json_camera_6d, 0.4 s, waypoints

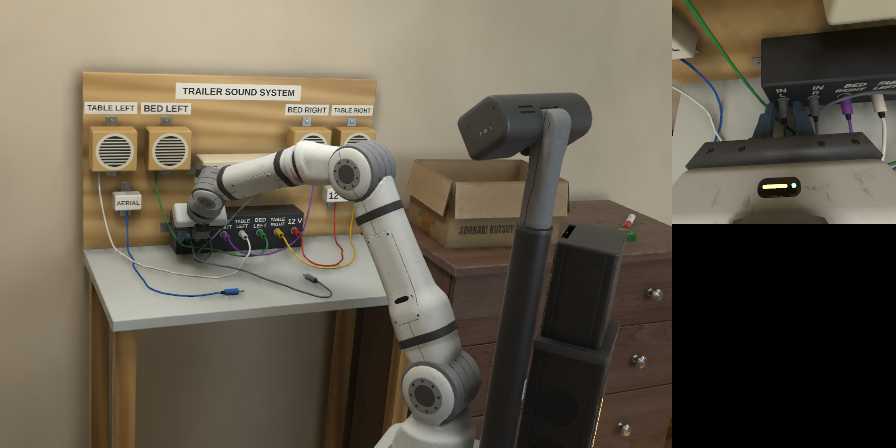R -331 27 1878, -36 44 82, 91 -4 42, 26. Base. Camera 686, 9 -95 -31
{"arm": {"position": [-0.331, 0.027, 1.878], "rotation": [-0.223, -0.895, 0.387, 0.906, -0.044, 0.422], "gripper": 0.026}, "base": [0.000, 0.000, 0.000]}

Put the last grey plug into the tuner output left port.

{"arm": {"position": [-0.285, 0.003, 1.821], "rotation": [-0.239, -0.894, 0.379, 0.895, -0.052, 0.443], "gripper": 0.026}, "base": [0.000, 0.000, 0.000]}
